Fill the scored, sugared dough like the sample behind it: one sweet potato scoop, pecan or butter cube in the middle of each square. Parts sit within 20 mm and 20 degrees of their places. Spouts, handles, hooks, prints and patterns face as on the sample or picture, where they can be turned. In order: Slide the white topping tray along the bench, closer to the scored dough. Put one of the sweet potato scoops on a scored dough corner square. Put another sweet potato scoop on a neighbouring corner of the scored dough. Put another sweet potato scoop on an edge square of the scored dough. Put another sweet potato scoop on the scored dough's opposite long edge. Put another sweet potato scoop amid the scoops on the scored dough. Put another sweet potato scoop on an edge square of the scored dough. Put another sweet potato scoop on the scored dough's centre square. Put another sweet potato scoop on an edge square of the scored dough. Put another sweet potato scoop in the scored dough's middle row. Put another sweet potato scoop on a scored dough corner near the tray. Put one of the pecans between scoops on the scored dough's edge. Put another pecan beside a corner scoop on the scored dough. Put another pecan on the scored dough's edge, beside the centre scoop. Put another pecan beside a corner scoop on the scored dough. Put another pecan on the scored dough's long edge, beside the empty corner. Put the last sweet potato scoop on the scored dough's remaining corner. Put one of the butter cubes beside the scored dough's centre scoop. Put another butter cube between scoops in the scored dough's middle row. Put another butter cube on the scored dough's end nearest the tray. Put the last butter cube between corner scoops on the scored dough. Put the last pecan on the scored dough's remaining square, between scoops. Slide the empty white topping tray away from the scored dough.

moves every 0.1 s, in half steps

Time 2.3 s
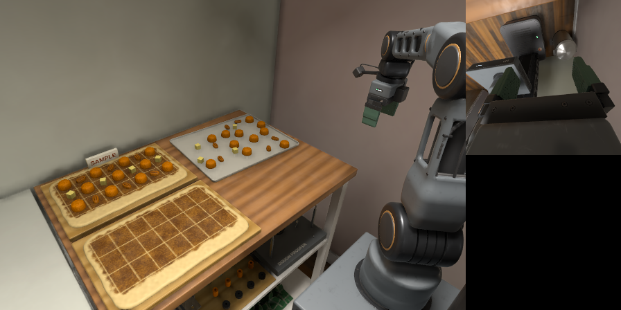C534 R600603449500600501574500567094e591540366

hold
B505500500
B518500500
B534500500
B546500500
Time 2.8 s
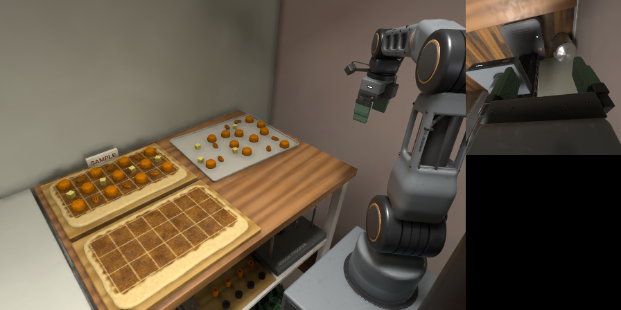C534 R594603456499600501574500567094e586540371

B551500501
B549500501
B540500501
B525500500
hold
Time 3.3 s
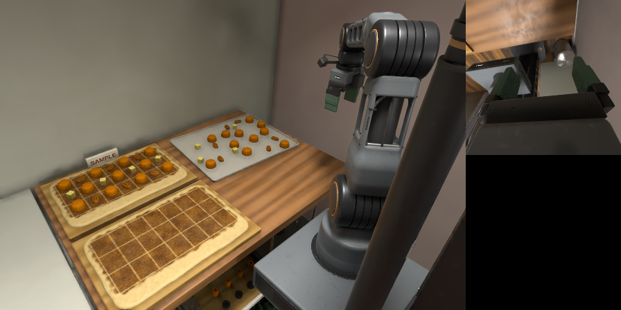C534 R580603472500600500574500567094e571540388

hold
hold
hold
hold
hold
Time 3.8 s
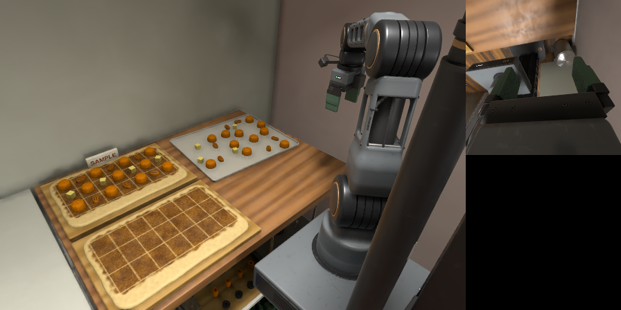C534 R581603471500600501574500567094e571540388

R487510505500490500460
R471520511500478500460
R452532515500464500460
R441542518500454500500
R428550523500446500460
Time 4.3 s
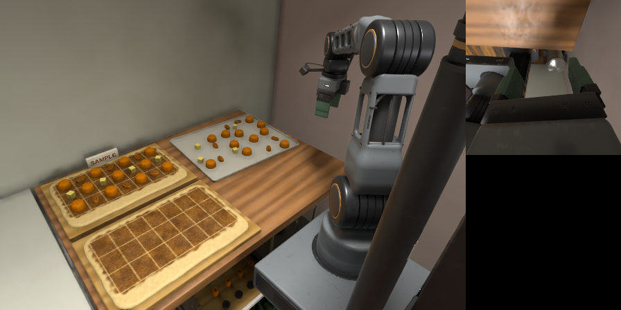C534 R570610475500600500552500586076e570541392

R420556526500440500460
R417560526500438500460
R417562526500438500460
R419564527499436501468
R419566527499436501500
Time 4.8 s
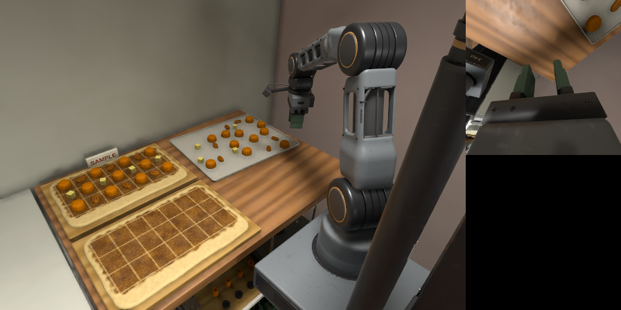C534 R548627482500600499496501600031e565544405

R420570526501438501500
R421572525501440501500
R424576524501442501500
R431580523500448500500
R448578517500460500500
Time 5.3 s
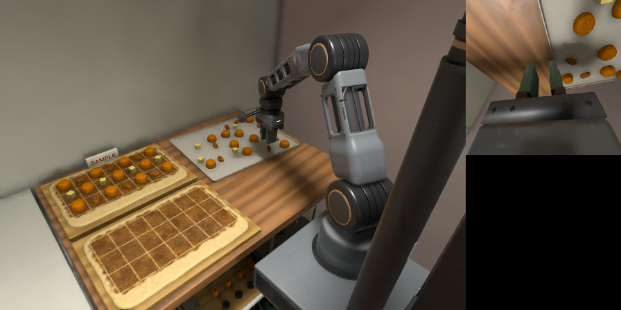C534 R528647488501600500447501585022e555553420

R466572512501472501500
R485558507501486501500
R494542503
R499520501
R500506500
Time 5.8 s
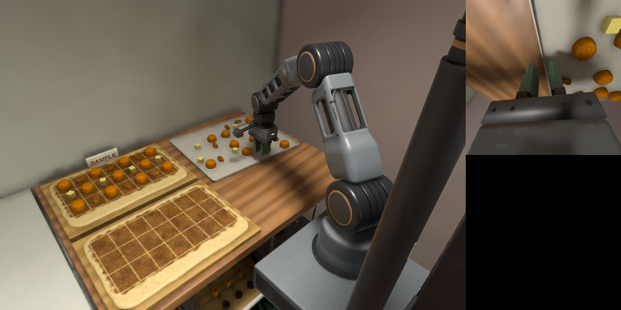C534 R524659489500600500439500579022e550559427

hold
hold
R501514501
R501530501
R501538501
R501534501
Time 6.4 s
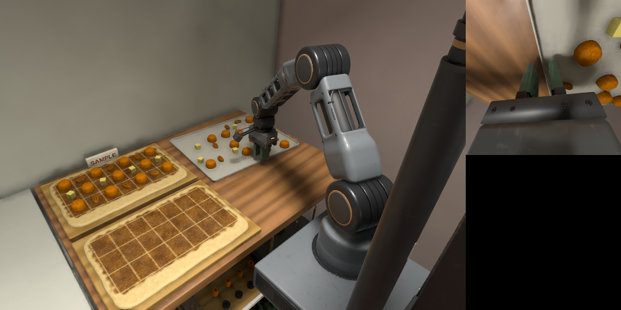C534 R525664490500600500439500580022e549561429

R500526500
R500516500
R500508500
hold
hold
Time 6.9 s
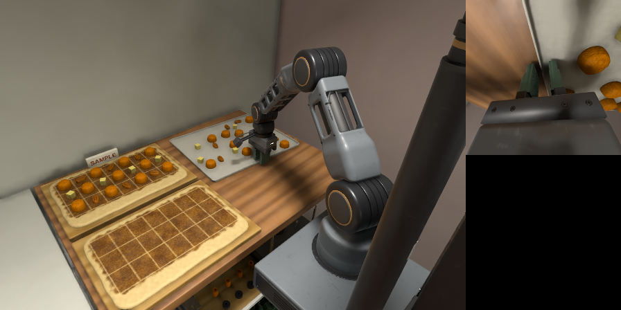C534 R525668490500600500439500580022e549563431

hold
R500500500500498500478
hold
hold
hold
hold
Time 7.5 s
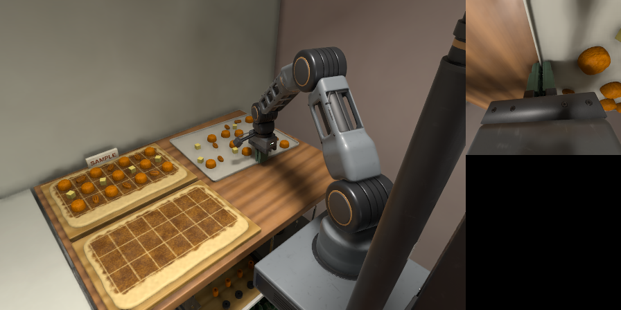C534 R525668490500600500439500579004e549563431

hold
R503498497
R510498490
R518498478
R525498471
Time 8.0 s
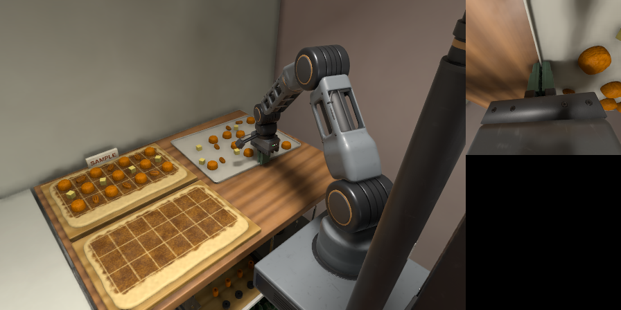C534 R527668487500600500439500579003e550562429

R532498467
R537498461
R541498454
R545498449
R548498449
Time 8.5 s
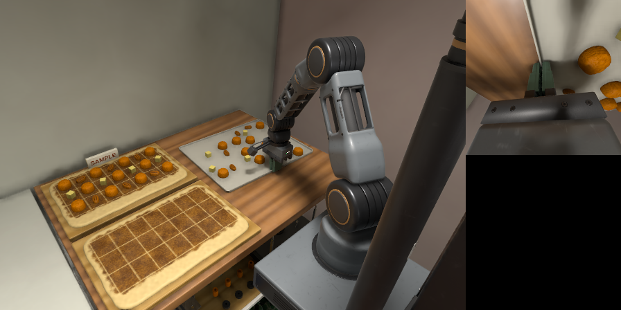C534 R538668475500600501439500579003e555555423

R547498448
R547498448
R548496446
R547496448
R543498452
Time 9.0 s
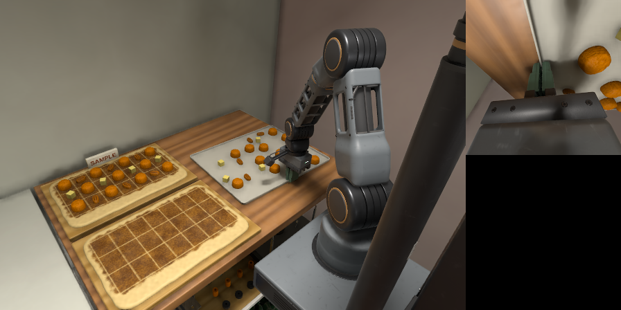C534 R551668461500600501439500579003e561549415

R537498458
R533498465499500501500
R528498471
R519498477
R512496484
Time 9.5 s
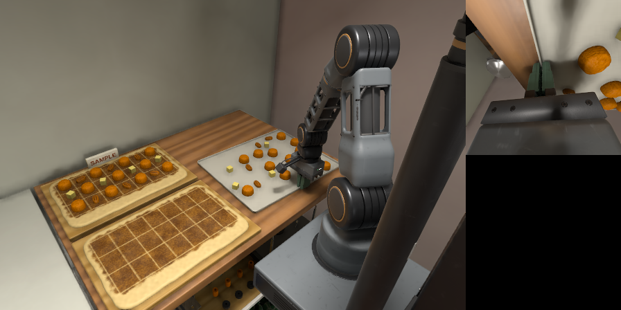C534 R558668453500600501439499579003e565546410

hold
hold
hold
hold
hold
hold
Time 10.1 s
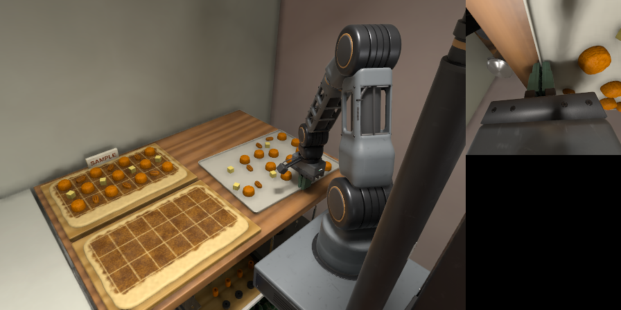C534 R558668453501600501439500579003e565546409

R500496500
hold
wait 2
R500498500499500501540
R499496499499500501540
R499496499499500501540
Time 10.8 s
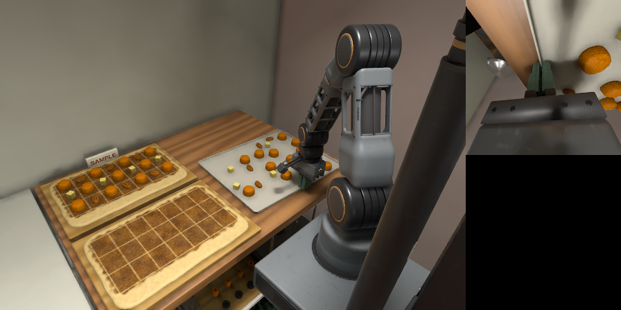C534 R559668453501600501439500579003e565546409

R500498500499500501540
R500498500499500501540
R500500500499500501536
R500498500
R500494500
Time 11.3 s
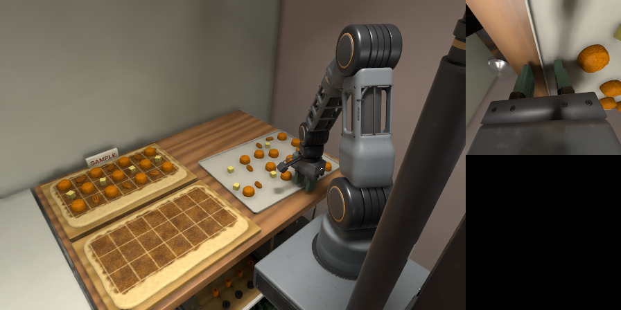C534 R558667453500600500439500579041e565546409

R501480501500502500500
R503466506500508500500
R512460514500524500500
R523460525500540500500
R532470533500552500500
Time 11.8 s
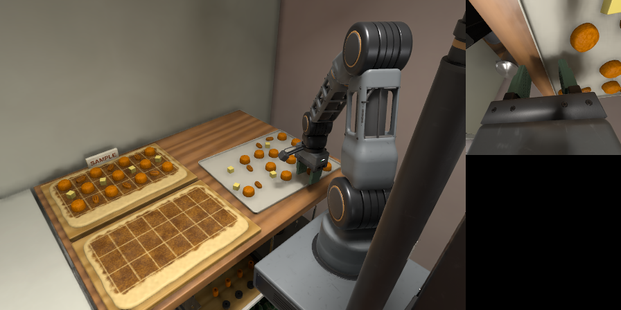C534 R561659456500600500453500588050e567543403

R535482536500558500500
R533492537499560499500
R533496537499560499500
R533498537501560499500
R536500537501560499500
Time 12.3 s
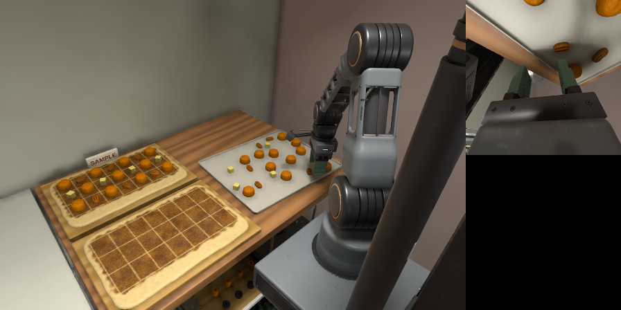C534 R570656466500600500506500600050e570545408

R536502537500560500500
R533504537500560500500
R533506537501560499500
R533506535501558499500
R530508532500552500500
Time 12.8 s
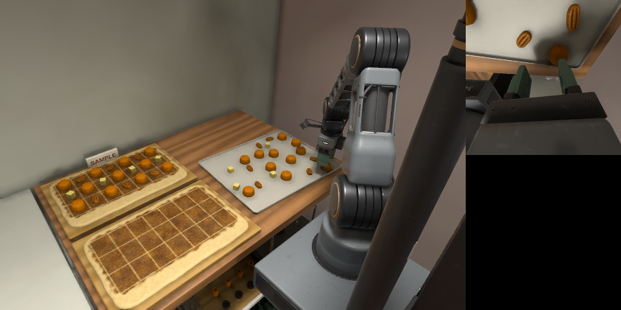C534 R580657476500600500558500581050e574549415

R526512528500544500500
R518516522500532500500
R512516514501520499500
R506510506501510499500
hold
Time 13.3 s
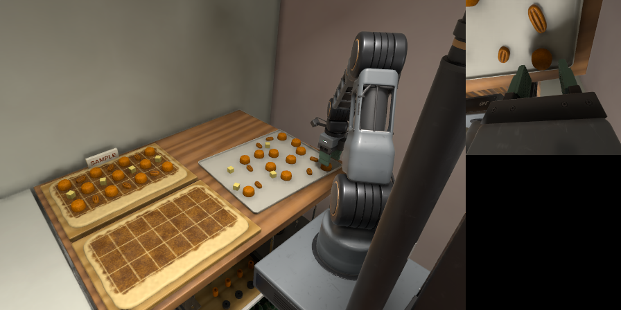C534 R584661480500600500578500563050e576552421

hold
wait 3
R500502500
hold
hold
hold
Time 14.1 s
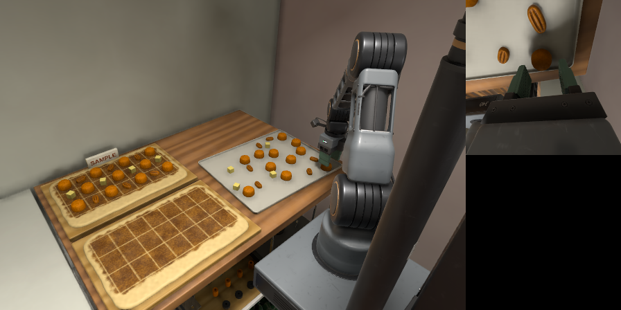C534 R584661480500600500578500563050e576552421

R494526500500500500481
R492548503
R493540504
R499518501
hold
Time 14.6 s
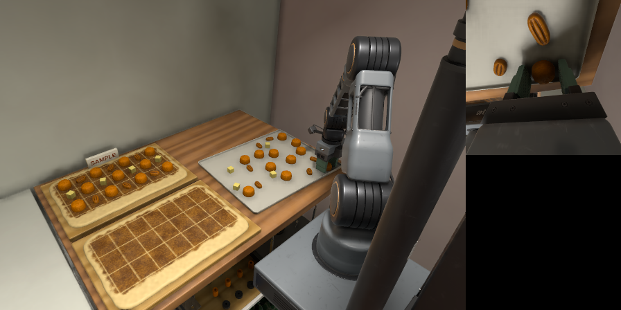C534 R583668481500600500578500563049e576555425

hold
hold
hold
hold
R499498501
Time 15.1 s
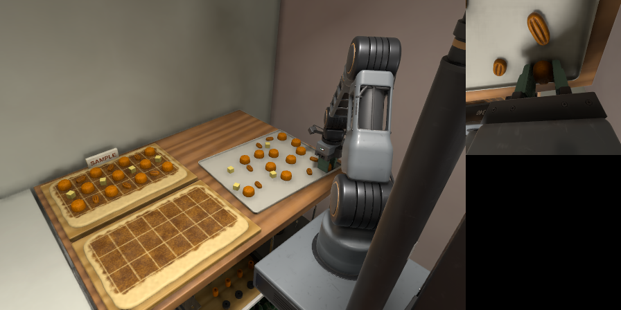C534 R583668481500600500578500563032e576555425

R500484500
R497470497
R481456485500498500500
R462452470500494500500
R438462449499490501500
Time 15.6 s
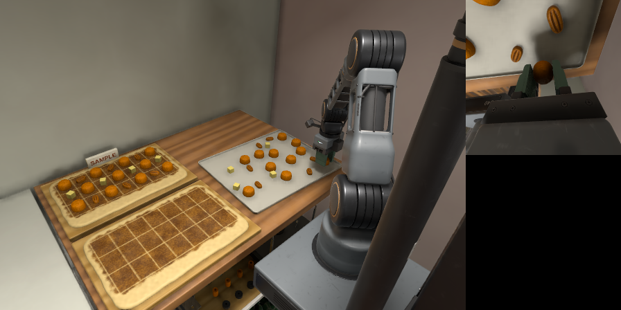C534 R577659476500600500576499565032e573550418

R422476434499486501500
R413488429500486500500
R412496427500486500500
R412498427500486500500
R412498427499484501500
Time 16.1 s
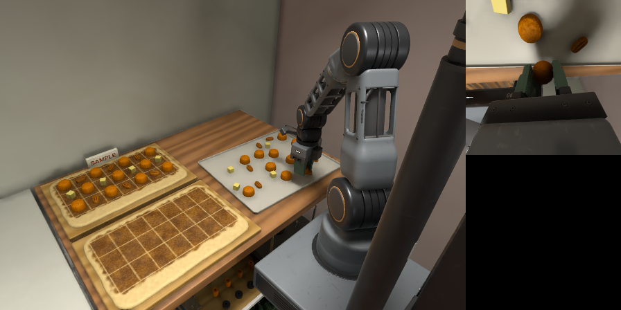C534 R554656457501600501567499575032e566544404

R412498427499484501500
R412498427499486501500
R412498427500486500500
R412498427500484500500
R412498427499484501500
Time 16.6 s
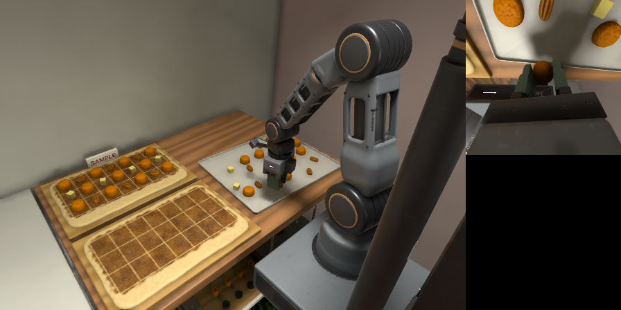C534 R531656438501600501555499583032e561541393

R410498426499486501500
R409498427499486501500
R409498427499486501500
R411498429499486501500
R411498429499484501500
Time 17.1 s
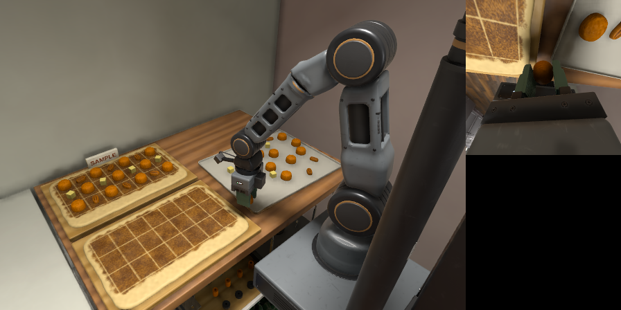C534 R507655418501600501544499590032e555542389

R409498427499484501500
R409498427499486501500
R409498427499486501500
R409500427499484501500
R409500427499484501500
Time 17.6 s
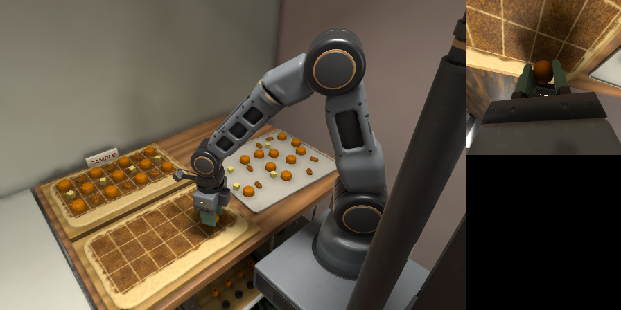C534 R484655399500600500531499595032e543545386

R408500426499486501500
R408498426500486500500
R409498427500486500500
R409500427499486501500
R409500427499484501500
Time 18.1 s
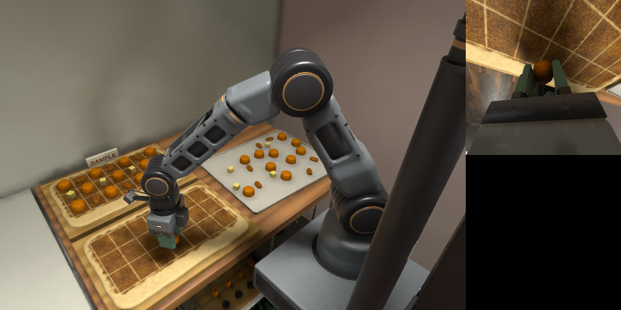C534 R460654379500600500518500598032e528552380

R409500427499484501500
R412502427499486501500
R422506437500488500500
R435512446500490500500
R457518467499494501500
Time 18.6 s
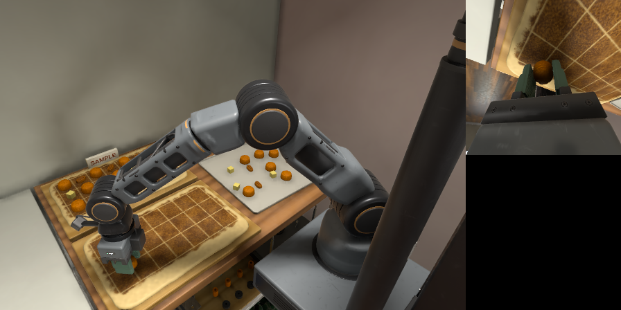C534 R440655362501600500506500600032e514563372

R477522484499496501500
R491516495
hold
hold
hold
R501508499
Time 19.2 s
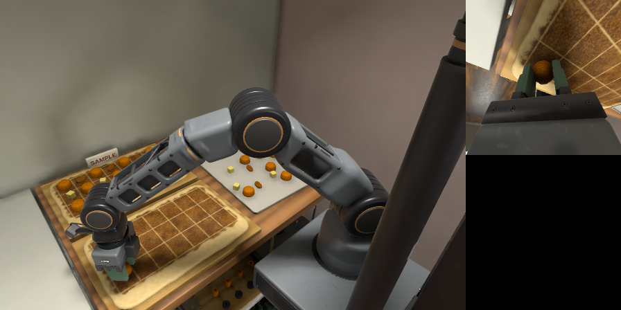C534 R438658361500600500505500600032e511567371

R500516497
R500520497
R500518497
R501514499
R500510500
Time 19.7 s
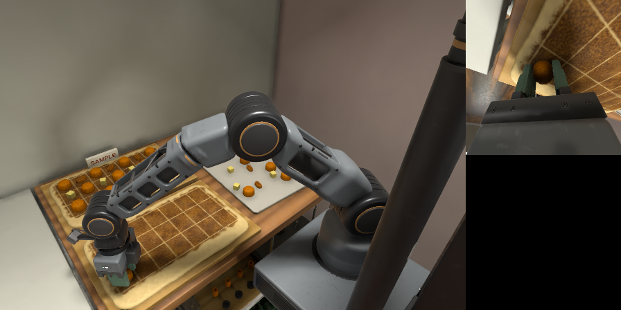C534 R438662360500600500505500600032e509569371

hold
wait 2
R500498500500500500518
hold
R500498500
R501496501
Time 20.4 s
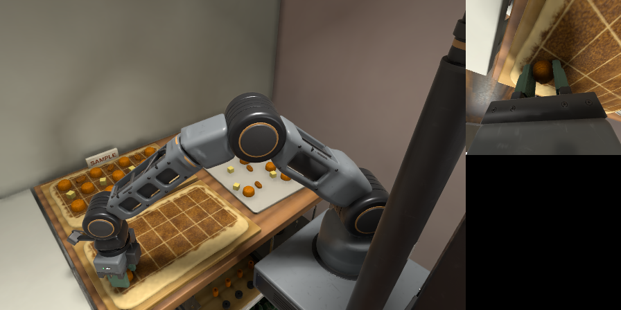C534 R438663360500600500505500600037e509569371

hold
R500494500
R500480500
R504464504
R525458523500496500500
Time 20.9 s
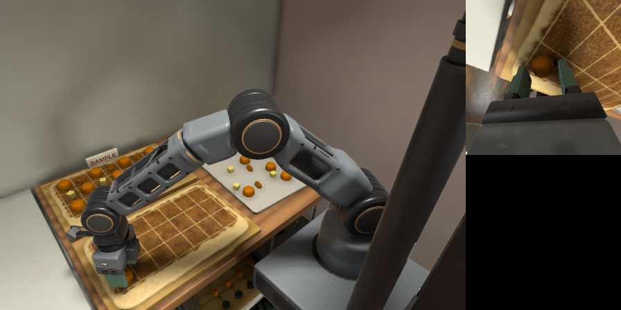C534 R438658361500600500505500600050e511567371

R545460546500494500500
R564472564500492500500
R575488575500490500500
R580500579500488500500
R580502579500488500500
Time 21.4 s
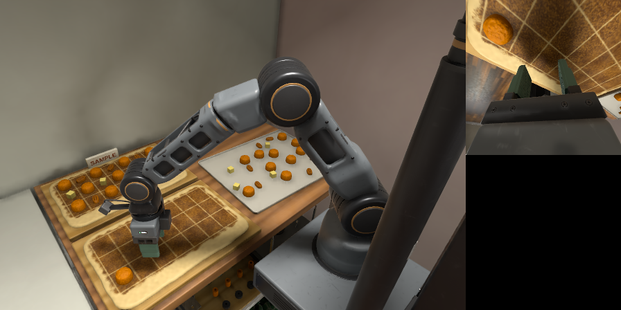C534 R455653377499600500497500600050e524554378

R580502579501488499500
R580502579500490497500
R580502579500490497500
R578502577500488500500
R578502577500488500500
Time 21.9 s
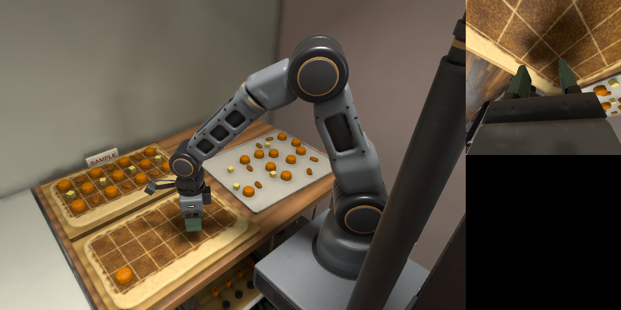C534 R476654398500600500486500599050e537547386

R580502579501490499500
R580502579501490499500
R580502579501488499500
R578502580500488500500
R577504579500488500500
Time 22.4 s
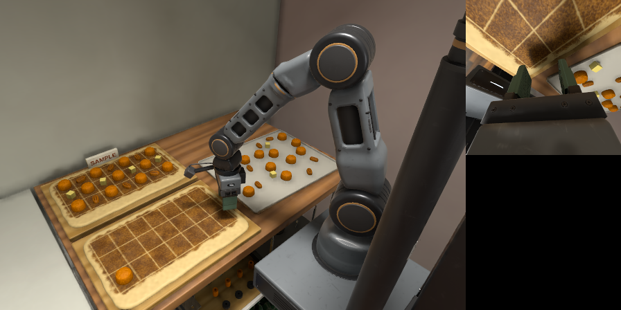C534 R498654419500600500476500597050e549543391

R578504580501490499500
R578502580501490499500
R578502580501488499500
R578502580501488499500
R578504580501488499500
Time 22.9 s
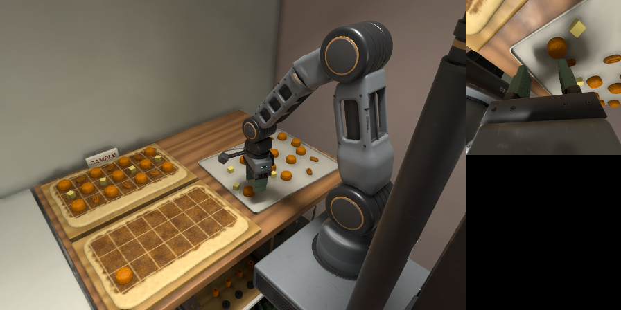C534 R519655440500600500466500594050e555543396

R578504580500490500500
R578504580500490500500
R577506579501488499500
R568512570501490499500
R557520559501492499500
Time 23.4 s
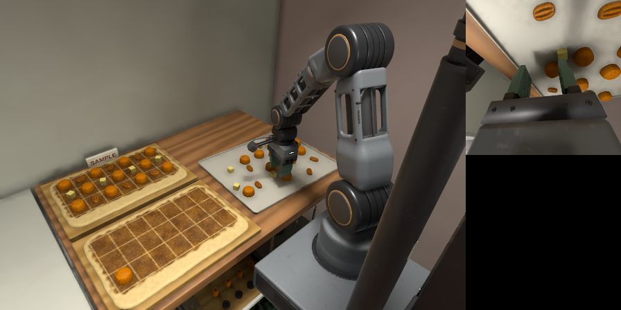C534 R539657460499600500457500590050e560545406

R538524542501494499500
R520526525
R509518511
hold
hold
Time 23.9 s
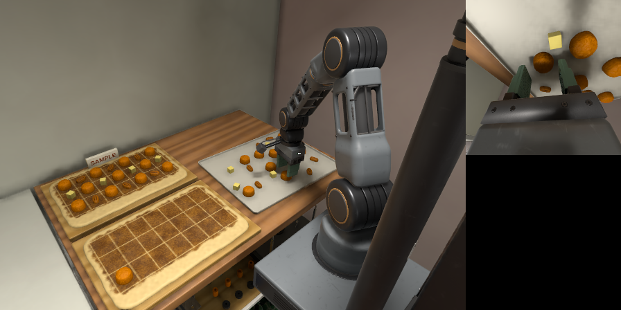C534 R545662466500600500455500589050e560548413

hold
R500522500500500500481
R501540499
R501536499
R500516500
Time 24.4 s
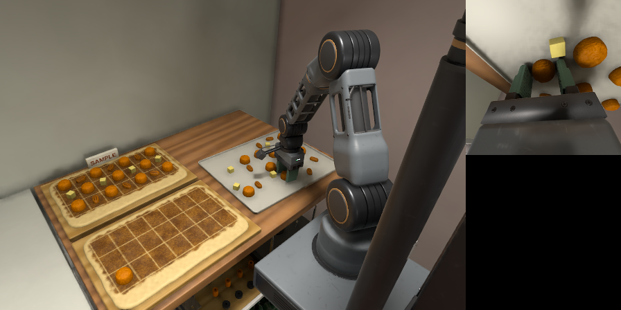C534 R545668466500600500455500589041e559550417

R500504500
hold
hold
hold
hold
hold
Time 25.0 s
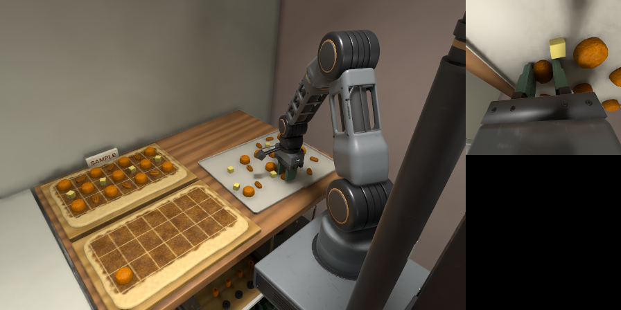C534 R545668466500600500455500589032e559551417

R500486500
R500468500
R496446499
R490430493
R470420482500498500500
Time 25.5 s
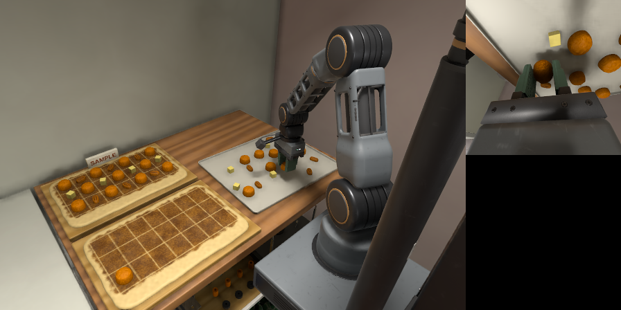C534 R543655465500600500455500589031e561546410

R448424467500496500500
R428450454500496500500
R414478446500494500500
R407496441500494500500
R407504439499494501500
